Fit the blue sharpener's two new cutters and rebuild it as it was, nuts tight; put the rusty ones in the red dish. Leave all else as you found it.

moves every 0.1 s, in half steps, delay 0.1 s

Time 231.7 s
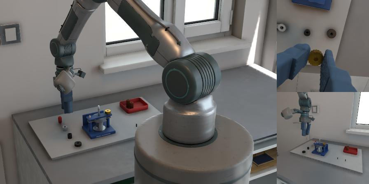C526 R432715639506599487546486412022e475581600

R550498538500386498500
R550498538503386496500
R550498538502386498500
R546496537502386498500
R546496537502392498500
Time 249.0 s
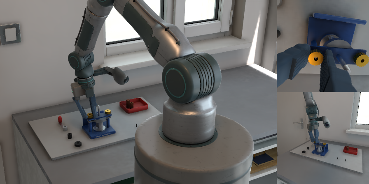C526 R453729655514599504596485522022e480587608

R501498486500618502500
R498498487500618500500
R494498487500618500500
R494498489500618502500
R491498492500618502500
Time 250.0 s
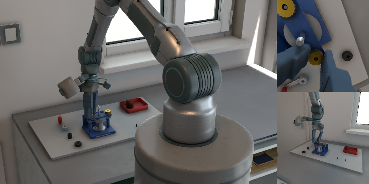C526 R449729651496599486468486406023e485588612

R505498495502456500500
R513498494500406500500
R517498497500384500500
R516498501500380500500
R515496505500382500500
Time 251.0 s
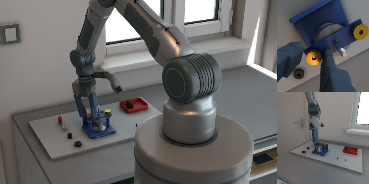C526 R454729654514599497597486482032e481588610

R498496512502382500500
R496496509502390500481
R495496505502430498500
R498498500502482500500
R501498494500546500500
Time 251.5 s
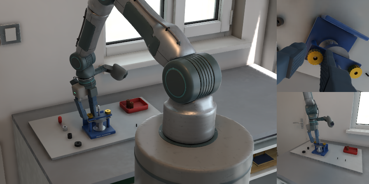C526 R453729656511599509577486562022e480586608

R506498489500594500500
R505498487500616500500
R503498486500620502500
R501498486500620502500
R498498487500620502500
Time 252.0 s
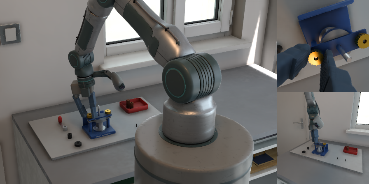C526 R453729654514599497597486479022e480588609

R496498489500620500500
R494498491500618500500
R491498492500618502500
R491498494500618502500
R491498496500618502500
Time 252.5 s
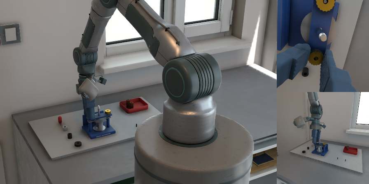C526 R451729651505599486526486405022e483589611

R490498498502610502510
R494498499502570500500
R501498496500520500500
R507498493500456500500
R514498492500406500500
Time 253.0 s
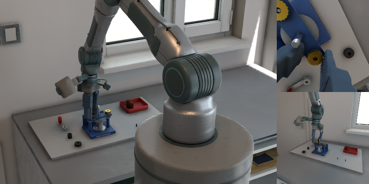C526 R449729651496599486468486406032e485588612

R515498497500384500500
R516498501500382500500
R515496505500382500500
R515496509500380498500
R512496512500382498500
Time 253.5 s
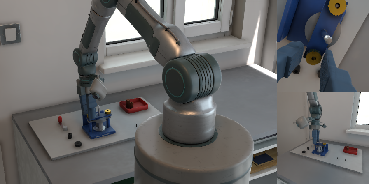C526 R453729651509599489566486426032e483589611

R508498512500382498500
R506498513500382500500
R501498515502382500500
R497498514502382500500
R494496509502390498481
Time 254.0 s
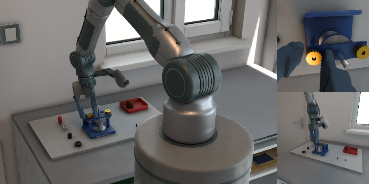C526 R454729655513599503596486525032e481587609

R495496505502432498500
R498496500502482500500
R503498493500546500500
R506498489500594500500
R505498487500616502500
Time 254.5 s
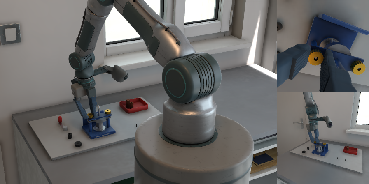C526 R453729656513599506589485542022e480586608

R503498486500620502500
R501498486500620500500
R498498487500618500500
R494498487500618502500
R494498489500618502500
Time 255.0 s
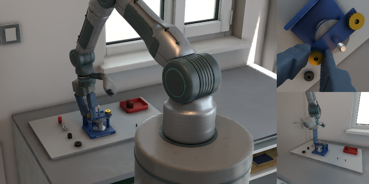C526 R453729653512599492579486440022e481589610

R491498492500618502500
R491498494500618500500
R489498496500618500500
R490498498500610502500
R494498499502570502500
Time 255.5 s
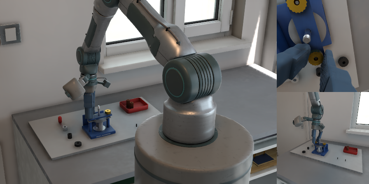C526 R450729651498599486483486402022e484589612

R500498498500526500500
R502498498
hold
R502498498500498500510
R501498496
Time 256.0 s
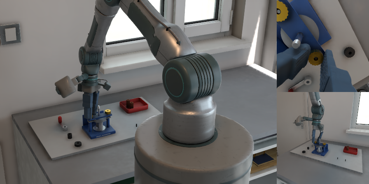C526 R449729652495599486463486408022e485588612

R503498496502492500500
R507498495502452500500
R512496492500408500500
R515498497500386500500
R516498501500382500500
